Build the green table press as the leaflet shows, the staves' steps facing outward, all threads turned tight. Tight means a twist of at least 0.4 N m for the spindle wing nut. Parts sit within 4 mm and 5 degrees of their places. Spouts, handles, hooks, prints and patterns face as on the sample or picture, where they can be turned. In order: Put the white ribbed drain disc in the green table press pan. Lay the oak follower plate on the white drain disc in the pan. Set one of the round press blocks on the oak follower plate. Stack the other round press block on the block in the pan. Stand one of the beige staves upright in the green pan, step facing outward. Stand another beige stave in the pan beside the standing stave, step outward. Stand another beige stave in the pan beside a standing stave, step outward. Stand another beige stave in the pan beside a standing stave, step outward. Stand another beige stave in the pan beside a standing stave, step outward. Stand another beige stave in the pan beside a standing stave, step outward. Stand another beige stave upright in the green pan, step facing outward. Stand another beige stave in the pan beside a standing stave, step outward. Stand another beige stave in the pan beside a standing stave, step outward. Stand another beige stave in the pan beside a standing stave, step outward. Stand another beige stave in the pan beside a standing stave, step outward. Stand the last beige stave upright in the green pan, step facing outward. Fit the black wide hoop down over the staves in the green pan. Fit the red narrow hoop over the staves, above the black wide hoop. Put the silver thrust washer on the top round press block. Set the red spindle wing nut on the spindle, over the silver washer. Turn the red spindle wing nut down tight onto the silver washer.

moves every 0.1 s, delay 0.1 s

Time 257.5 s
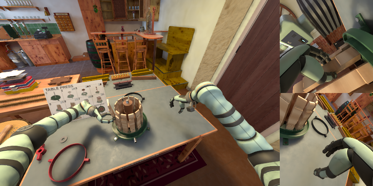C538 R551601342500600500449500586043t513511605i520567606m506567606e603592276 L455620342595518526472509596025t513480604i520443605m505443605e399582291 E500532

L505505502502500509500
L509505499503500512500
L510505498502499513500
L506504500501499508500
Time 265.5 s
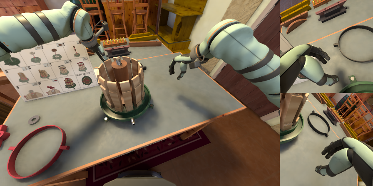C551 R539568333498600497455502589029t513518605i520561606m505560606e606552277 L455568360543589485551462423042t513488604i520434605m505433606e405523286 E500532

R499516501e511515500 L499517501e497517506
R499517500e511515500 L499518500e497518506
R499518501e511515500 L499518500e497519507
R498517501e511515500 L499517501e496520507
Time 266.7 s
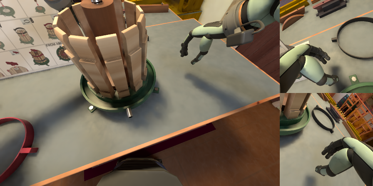C560 R539551314498600499455500589029t513518605i520561606m505560606e612533265 L455550342542590486551464422042t513488604i520434605m505433606e398512274 E500532

R497502507499501501500 L500504504501502500500t500498500i500501500m500502500
R493502513499503502500 L500504507502503501500t500494500i500505500m500505500
R488503523498505504500 L499505511503505501500m500505500
R484505533498508506500 L499507515504507502500i500505500m500504500
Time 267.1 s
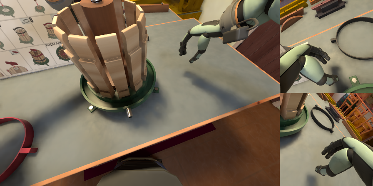C560 R538551317496600498457500590029t513518605i520561606m505560606e610534267 L456550343541590487549465420039t513487604i520435605m505435606e398513274 E500532

R481507541498511507500 L500509520505508502500t500495499i499502500m500503499
R479508546498512508500 L500510524507510502500t500499500m500501500
R477509549498513509500 L500510526508511503500t500494499i499503500m500504499
R477510549498512508500 L500511526508511503500t500501500i500501500m500500501
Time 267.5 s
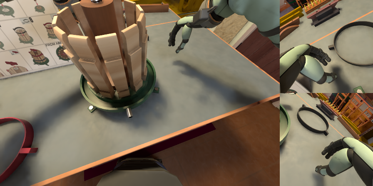C560 R530553334485599495471501596029t513518605i520561606m505560606e599538276 L456553351537592489539474412029t513481604i520439605m505439605e401515277 E500532

R477511548499511506500 L499511527509512502500m500499500
R476511548500509505500 L498512527509512502500m500498500
R475512548501507503500 L497513525508511503500
R475512547501505502500 L497513522508510502500
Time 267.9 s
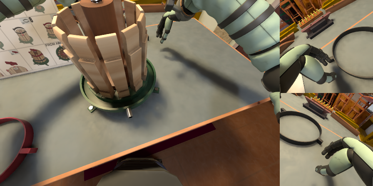C560 R520557355475597495486502599029t513518605i520561606m505560606e582541286 L456557363531595494523487404029t513481604i520440605m505439605e405520281 E500532

R476511541501503502500 L498511519507509501500
R479510534501503501500 L497509515506507501500
R486508525 L498507511504505501500
R491506516 L498505507502503501500
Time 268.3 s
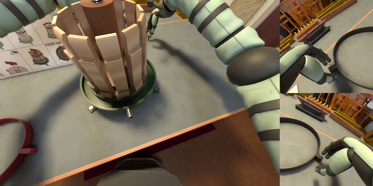C560 R510561372472596496491502600029t513518605i520561606m505560606e561539290 L455562371528596500510497401030t513482604i520440605m505439605e407525283 E500532

R495504509 L499504504
L499503502501501500500
hold
hold
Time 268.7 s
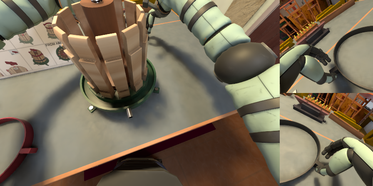C560 R508563376472596497492501600029t513518605i520561606m505560606e554537291 L455563373527596502507500400030t513482604i520440605m505439605e408527283 E500532

hold
hold
L500502501
L500501500
hold
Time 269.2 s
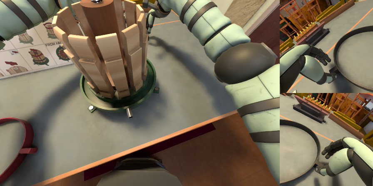C560 R508563376472596497492501600029t513518605i520561606m505560606e554537291 L455563373527596502506500400030t513482604i520440605m505439605e408527283 E500532

hold
L499502501
hold
R499505502500501500500t500505500i500493500m500494500 L499505501t500496500i500504500m500505500
R499511501501501499500 L499512501
R499516501501501499500t500505500i500493500m500494500 L499516502i500504500
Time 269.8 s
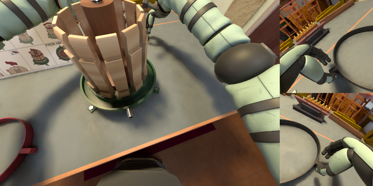C560 R508563376472596497493501600028t513519605i520560606m505559606e554538291 L455564372527596502506500400029t513481604i520441605m505440605e408527283 E500532

R500517502t500505500i500493500m500494500 L499517502t500497500i500504500m500505500
R500514501t500505500i500493500m500494500 L499513501t500497500i500504500m500505500
R499515502t500505500m500494500 L499509501i500504500
Rt500505499m500498499 Lt500497500i500505500m500499500
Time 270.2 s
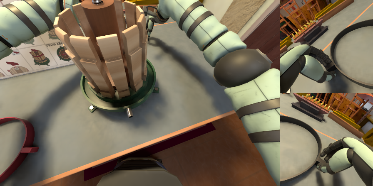C560 R509569376472596499494499600014t513525605i521552606m505552606e556542291 L455569373527596502506500400019t513477604i520446605m505446605e408530284 E500532

Rt500502499i499497499m500499499 Lt500497500i500505500
Rt501517494i498490496m500493496 L499500500t500497500i500505500
Rt503530485i496483492m499485492 Lt500497500i500500499
R499500501 Lt499496500i500499500
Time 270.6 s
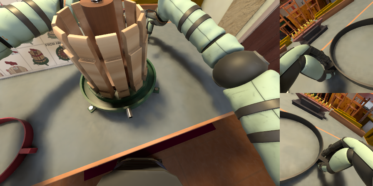C560 R508570376473596499494500600008t513527604i520548606m505549605e556542291 L455570372527596502506500400014t513474604i520451606m505445605e407530283 E500532

Rt504529486 Lt500493499i499504499m500504499
Rt506530485i499483492m503486493 Lt502478491i498513496m499512495
Rt507533482i499481491m503485492 Lt505467481i496521490m499518491
Rt508537478i498479489m504483490 Lt505465478i495523488m499516491
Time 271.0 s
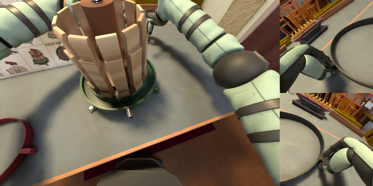C560 R508570376473596499494500600006t511529604i517547605m500547604e556542291 L455570372527596502506500400008t513470604i520450606m505449604e407530283 E500532

Rt506536479i496480490m503484491 Lt505465478i495524488m499516492
R498499501t504537478
Rt505538476i495479489m499483490
Ri495479489 Li495524488
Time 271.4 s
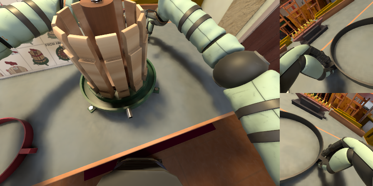C560 R509570376473596499494500600005t513529604i521547605m505547604e556542291 L454570372527596502507500400006t513469603i520451605m506451604e407530283 E500532

hold
L500501501
R499498501 L500498501
R499495500 L501494501499500499500
R500489499 L503488499
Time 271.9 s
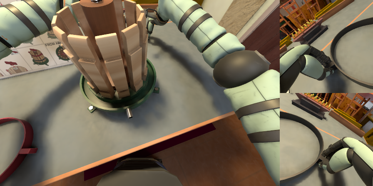C560 R509569376473596499494500600005t513529604i519547605m505547605e556542290 L455569372527596502507500400006t513469604i520451606m506451604e407530283 E500532

R503482497500500501500 L506482496500501500500
R509475492 L511475492501501500500
R515470488 L517469488501500500500
R521466483501499500500 L524465482
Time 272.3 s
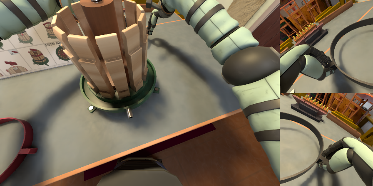C560 R512560373472596499494499600005t513529604i519547605m505547605e560539290 L458560370528596502507500400006t513469604i520451606m506451604e407526283 E500532

R526464478501499501500 L528463476501500500500
R528465474501499501500 L531464472501499500500
R527467472 L530466470501499500500
R524472473500498500500 L527471470
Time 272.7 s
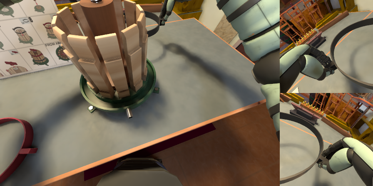C560 R524545363471596501493497600005t512529604i519547605m505547605e576536288 L471545359527596504508502400006t513469604i520451606m506451604e408516281 E500532

R520477476 L522477473500499500500
R513485483499498500500 L516484481
R508491489 L511490488500500500500t507465478i495524487
R503496495 L505495494
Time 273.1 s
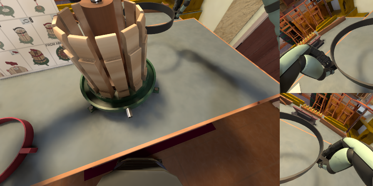C560 R533536354471596501491496600005t512529604i519547605m505547605e587533283 L479536349527596505510503401006t513469604i520452606m506451604e409508279 E500532

R499498499
L500500500
hold
R498499500e507498496 L500499500
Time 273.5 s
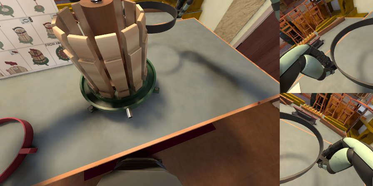C560 R534535353471596500491497600005t512529604i519547605m505547605e589532282 L480535348527596505510503401006t513469604i520451606m506451604e409507278 E500532

R498494499e506492494 L500493499e507492500
R497485498501500500500e504485492 L500484498501500500500e508483496
R497476497e502477489 L500476497e510474493
R497473498e499474489 L500474498e512470493
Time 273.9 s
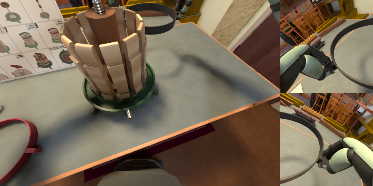C559 R534535355472596501491496600005t512529604i519547605m505547605e589532283 L480535349526596506510503401006t513469604i520451606m506451604e409509279 E500532

R497473500e498473489 L500473500e513470493
R498479501500499500500e499477490 L500479501e512474494
R498483502e499479490 L500482502e512475494
R498482502e499478490 L500481502501500500500e512474494
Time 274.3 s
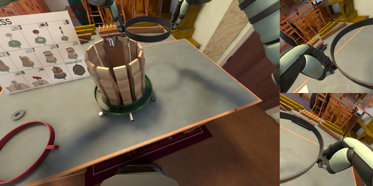C554 R534538362472596502491495599005t512529604i519547605m505547605e586535288 L480538357526596506510503401006t513469604i520451606m506451604e412512284 E500532

R497482501e499479490 L500482501e512475494
R497484501e498481491 L500484501e512477495
R497482502e497479491 L499483502e513476495
R498483502e497479491 L500484502e514477495
